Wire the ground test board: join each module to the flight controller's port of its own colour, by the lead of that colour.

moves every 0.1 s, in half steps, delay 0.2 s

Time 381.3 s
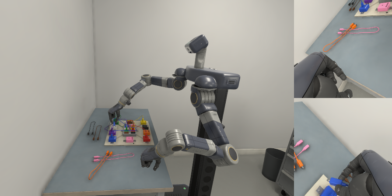C516 R445624516500600500406500467001t515535624i516557625m507545562r490543556l478542551e502558596 L512633409507599512587500451011t515471624i515434626m506456574r490460566l478461560e596613409

R488414563516506503500
R492428574520508504500
R495442585523510505500
R508470594528512504500e525484528
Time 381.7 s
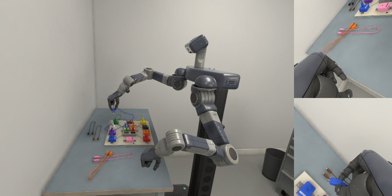C516 R442603528498600510404501471001t515535624i516557625m507546562r490543556l478542551e506544601 L512633409507599512587500451011t515471624i515434626m506456574r490460566l478461560e596613408

R520500597532512505500e522508531
R527530592532512505500e517522526
R535552584532514503500e514520521
R538568570530514503500e506516511
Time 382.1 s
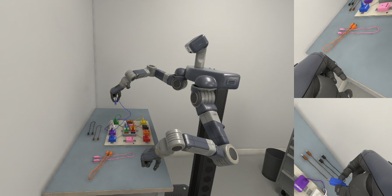C516 R443596548496595530402502479001t515535624i516557625m507546562r490543556l478542551e511540607 L512633409507599512587500451011t515471624i515434626m506456574r490460566l478461560e596613409

R540580558526512502500
R540588550524510501500
R540592542524510501500e485538493
R536598533523508499500e478544481
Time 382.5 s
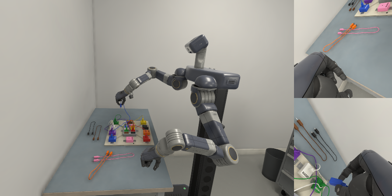C516 R451610565498586551401504490001t515535624i516557625m507546562r490543556l478542551e514545611 L512633409507599512587500451011t515471624i515434626m506456574r490460566l478461560e596613408

R531602527519508498500e476554478
R524602520515508499500e479562475
R518598512512506501500e480562471
R511584507508502500500e485554474
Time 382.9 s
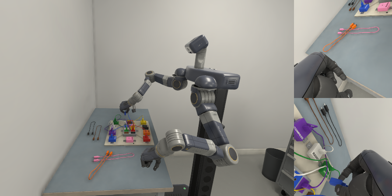C516 R459632574502577564400505497001t515535624i516557625m507546562r490543556l478542551e510555608 L512633409507599512587500451011t515471624i515434626m506456574r490460566l478461560e596613408

R505560503
R502532500
R502508500500500500500t502518493i503481492
hold
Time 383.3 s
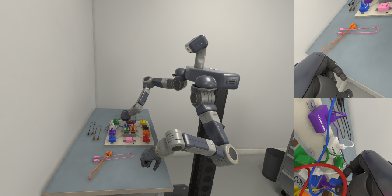C516 R461650576504572569400506500001t515535624i516557625m507546562r490543556l478542551e507567603 L512633409507599512587500451011t515471624i515434626m506456574r490460566l478461560e596613408

hold
R505514497503498505500
R508528493506498510500
R505524497
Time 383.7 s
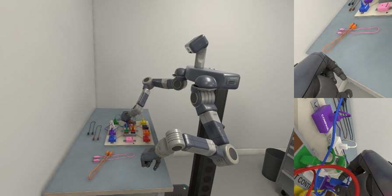C516 R461652576504572569400506500001t514535624i516557625m507546562r490543556l478542551e507568602 L512633409507599512587500451011t515471624i515434626m506456574r490460566l478461560e596613408

R502512500
R501506504
R501506504
R503508503
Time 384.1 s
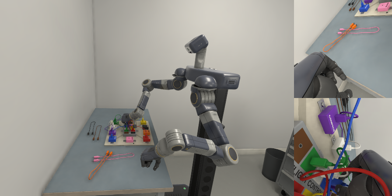C516 R461656575501570571400501499001t514535624i516557625m507546562r490543556l478542551e506572600 L512633409507599512587500451011t515471624i515434626m506456574r490460566l478461560e596613408

R504510501500498500500
R504508501
hold
hold
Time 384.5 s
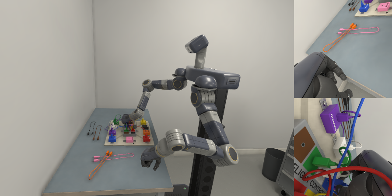C516 R461658575500570571400501499001t514535624i516557625m507546562r490543556l478542551e506573600 L512633409507599512587500451011t515471624i515434626m506456574r490460566l478461560e596613408

R502496500504500501500
R502490500509498504500
R502490500518494512500e496520483
R504494499528492521500e494538470
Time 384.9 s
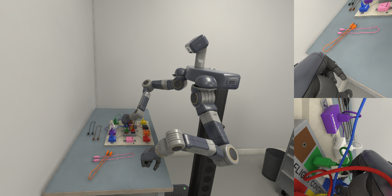C516 R461657575499569572400501498001t514535624i516557625m507546562r490543556l478542551e506573599 L512633409507599512587500451011t515471624i515434626m506456574r490460566l478461560e596613408

R507502497541490526500
R505504497550488532500e498568444
R504506499552486534500e518586455
R506508501552486534500e531588464
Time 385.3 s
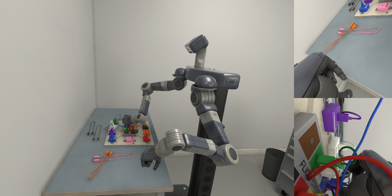C516 R461656576487551585401488492001t514535624i516557625m507546562r490543556l478542551e504580592 L512633409507599512587500451011t515471624i515434626m506456574r490460566l478461560e596613408

R505506503550486532500e534578467
R507508506547486529500e536568469
R498504500500500500500
hold
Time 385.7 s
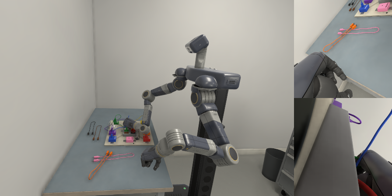C516 R461654575473520594406472479001t514535624i516557625m507546563r490543556l478542551e508594586 L512633409507599512587500451011t515471624i515434626m506456574r490460566l478461560e596612409

hold
hold
hold
R496496499500500500500
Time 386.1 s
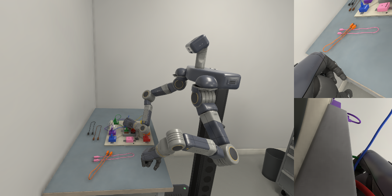C516 R461654575473520594406472479001t514535624i516557625m507546562r490543556l478542551e508594585 L512633409507599512587500451011t515471624i515434626m506456574r490460566l478461560e596613408

R494490501
R496484501
R498484502
hold
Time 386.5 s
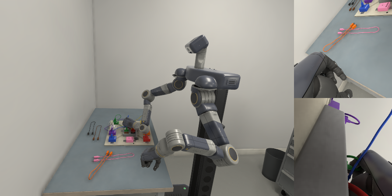C516 R460653575473520594406472479001t514535624i516557625m507546562r490543556l478542551e507594586 L512633409507599512587500451011t515471624i515434626m506456574r490460566l478461560e596613408

hold
R503500503
hold
R502494500498500500500
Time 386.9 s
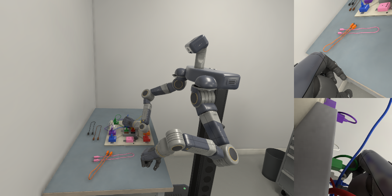C516 R459652575473520594406472479001t514535624i516557625m507546562r490543556l478542551e507592586 L512633409507599512587500451011t515471624i515434626m506456574r490460566l478461560e596613408

R504484501495502497500e502492517
R503480503491502494500e510492529
R503482503488502491500e517498534
R503488503480504487500e524504540
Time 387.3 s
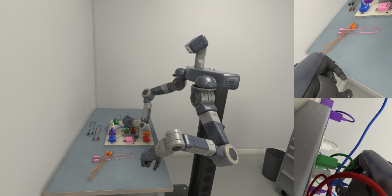C516 R460650575474522594406473480001t514535624i516557625m507546562r490543556l478542551e507591588 L512633409507599512587500451011t515471624i515434626m506456574r490460566l478461560e596613408

R503498503471508481500e527502543
R503504505462510475500
R503508507456510470500
R503508505457510470500
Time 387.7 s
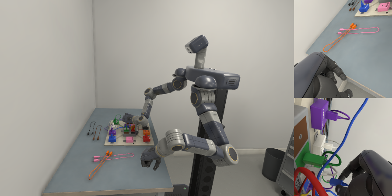C516 R461649575482543589402482489001t514535624i516557625m507546562r490543556l478542551e512591597 L512633409507599512587500451011t515471624i515434626m506456574r490460566l478461560e596613408

R501506504466508478500
R502504502476504487500
R502500502489502493500
hold
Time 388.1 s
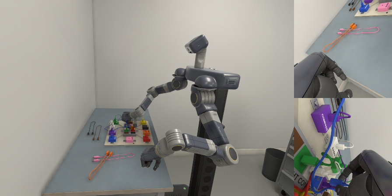C516 R461651575498567574400499498001t514535624i516557625m507546562r490543556l478542551e518589606 L512633409507599512587500451011t515471624i515434626m506456574r490460566l478461560e596613408

R502500500
hold
hold
R504510499505498505500
R507518497508496510500
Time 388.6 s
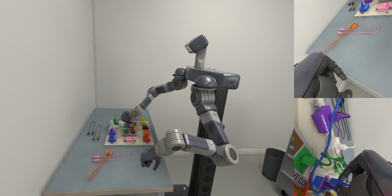C516 R461652575500570571400502499001t514535624i516557625m507546562r490543556l478542551e519589607 L512633409507599512587500451011t515471624i515434626m506456574r490460566l478461560e596613408

R507520497508494512500
R504516499506496511500e495504493
R504512501
R502506502
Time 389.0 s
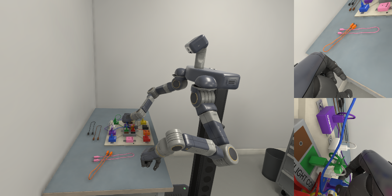C516 R462655575493566574400495496001t514535624i516557625m507546562r490543556l478542551e519591606 L512633409507599512587500451011t515471624i515434626m506456574r490460566l478461560e596613408

R501506504
R499506506
R501510504
R504512501
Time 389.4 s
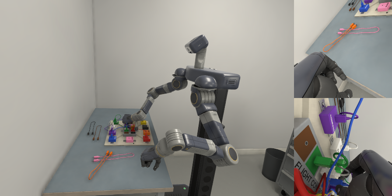C516 R462657575492566575400493495001t514535624i516557625m507546562r490543556l478542551e519592605 L512633409507599512587500451011t515471624i515434626m506456574r490460566l478461560e596613408

hold
hold
hold
R503510503t504519494i504480492
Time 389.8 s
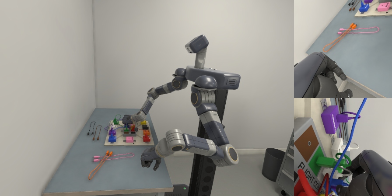C516 R462658575492566575400493495001t513536624i516557625m507546562r490543556l478542551e519592605 L512633409507599512587500451011t515471624i515434626m506456574r490460566l478461560e596613408

R505514505
R507518506
R507516506
hold
